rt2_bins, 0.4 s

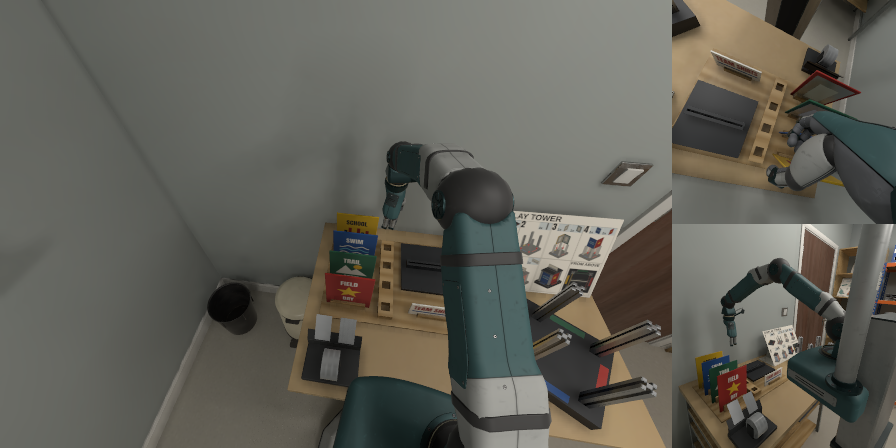R 651 189 277, 58 -16 -80, -77 20 -60, 22, tips 18 32 123, 22 67 93, 5 71 98. Base. Head 18 50. Camera 14 197 937, 61 20 -77, 30 -95 0

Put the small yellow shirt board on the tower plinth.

0 143 207 119 128 129 192 197 128 128 128 128 128 128 128 128 128 128 128 128 128 128
